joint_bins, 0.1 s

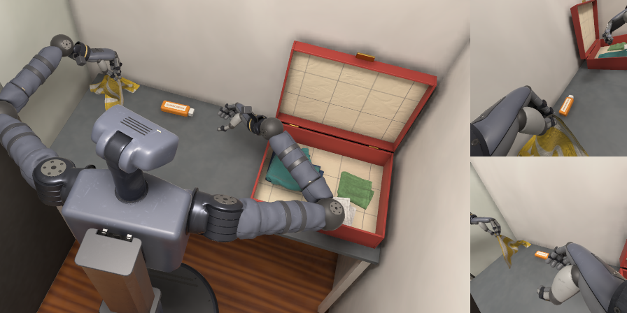R joints 49 64 -49 119 87 -42 52, 497 -133 282, -12 76 -64, 99 16 0, 47, tips 15 16 124, 21 77 125, 4 77 125, -12 78 121, -28 80 109. L joints 77 58 -70 77 118 -60 -29, 614 282 268, -5 -34 -94, -73 65 -19, 0, tips 17 -38 125, 22 -49 125, 2 -47 125, -13 -47 121, -28 -49 109. Torso joints 733. Base. Camera -425 -290 1484, 55 6 -83, 20 -98 7

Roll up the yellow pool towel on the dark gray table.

128 128 128 128 128 128 128 124 128 128 128 128 128 128 128 128 128 128 128 128 128 128 128 134 127 129 128 128 122 140 0 128 128 128 128 128 128 128 128 128 128 128 128 128 128 128 128 128 128 128
